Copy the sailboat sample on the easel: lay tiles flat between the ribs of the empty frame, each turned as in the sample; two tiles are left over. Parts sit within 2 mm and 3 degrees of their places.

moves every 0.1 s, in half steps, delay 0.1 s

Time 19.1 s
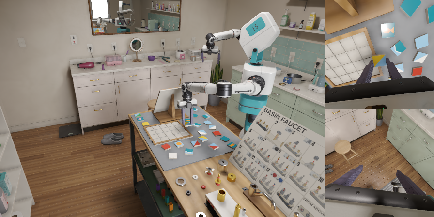C527 R610633744519587546593500462128e669570736 L543703584506598484595499530046e588618541

L470516475500486502500
L485510487500494502500
L494502495500498502500
hold
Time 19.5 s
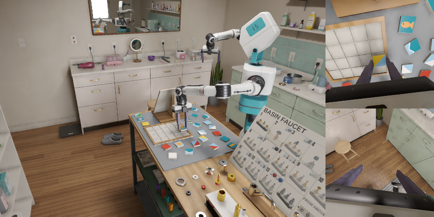C527 R610633744519587546593500462128e669570736 L538706579507598484592500539046e587620542

hold
L500506502
L498510502
L498512500
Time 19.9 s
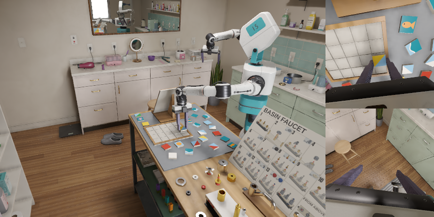C527 R610633744519587546593500462128e669570736 L537707579507598484592500539046e587620542

L500510500
L500506500
hold
hold
L500502500500500502510
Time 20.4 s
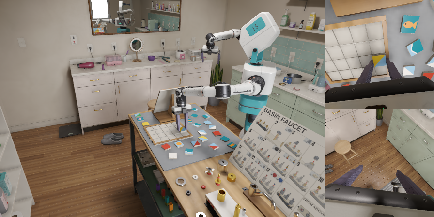C527 R610633744519587546593500462128e669570736 L537709579507599484592500539046e587621542

L500502500500500502509
hold
L502502500
L502500500
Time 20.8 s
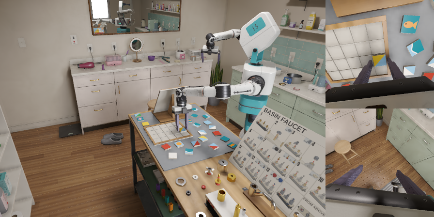C527 R610633744519587546593500462128e669570736 L537709579506599484592501539055e587621542

L506486503
L513472507500498500509
L530468519504496500500
L551472531506496501500
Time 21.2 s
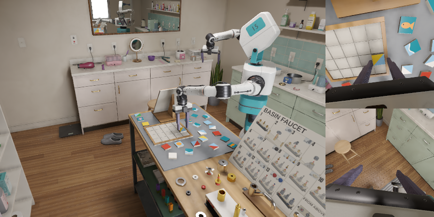C527 R610633744519587546593500462128e669570736 L540705580506599485592501540055e589619540

L570480541506496503500e520490476
L586486550508494503500e520494476
L595494557510494503500e518496480
L599500560510494503500
